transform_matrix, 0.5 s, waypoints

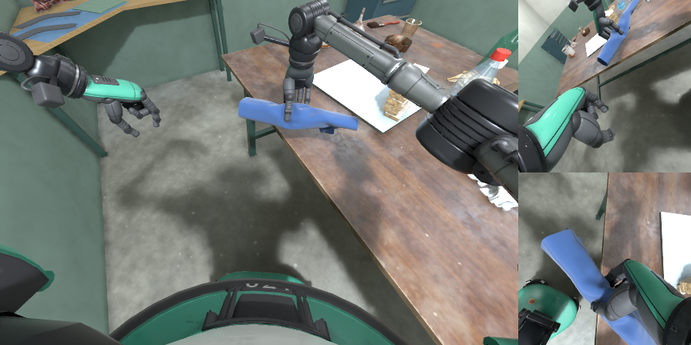R 552 -47 153, -57 1 -82, 82 -2 -57, 27, tips 20 18 125, 19 63 127, 4 58 127, -13 55 122, -28 52 109. L 444 304 193, -1 0 -100, -70 72 0, 20, tips 15 -22 124, 16 -72 125, 6 -43 74, -10 -41 66, -21 -39 60. Base. Head 4 52. Camera 111 5 526, 55 4 -83, 6 -100 -1
right matrix: 0.024 0.822 -0.569 0.552 1.000 -0.022 0.010 -0.047 -0.004 -0.569 -0.822 0.153; gripper: 0.027; thumb: 0.020 0.018 0.125; index: 0.019 0.063 0.127; middle: 0.004 0.058 0.127; ring: -0.013 0.055 0.122; little: -0.028 0.052 0.109
left matrix: -0.718 -0.696 -0.009 0.444 -0.696 0.718 -0.005 0.304 0.010 0.003 -1.000 0.193; gripper: 0.020; thumb: 0.015 -0.022 0.124; index: 0.016 -0.072 0.125; middle: 0.006 -0.043 0.074; ring: -0.010 -0.041 0.066; little: -0.021 -0.039 0.060
base: 0.000 0.000 0.000
head: 0.064 0.903

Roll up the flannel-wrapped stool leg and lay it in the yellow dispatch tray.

right matrix: 0.024 0.822 -0.569 0.552 1.000 -0.021 0.011 -0.047 -0.003 -0.569 -0.823 0.154; gripper: 0.013; thumb: 0.018 0.053 0.115; index: 0.020 0.041 0.119; middle: 0.005 0.046 0.121; ring: -0.012 0.051 0.120
left matrix: -0.718 -0.696 -0.009 0.444 -0.696 0.718 -0.004 0.304 0.009 0.003 -1.000 0.194; index: 0.015 -0.071 0.125; middle: 0.006 -0.044 0.074; little: -0.021 -0.039 0.059
base: 0.018 0.004 0.010
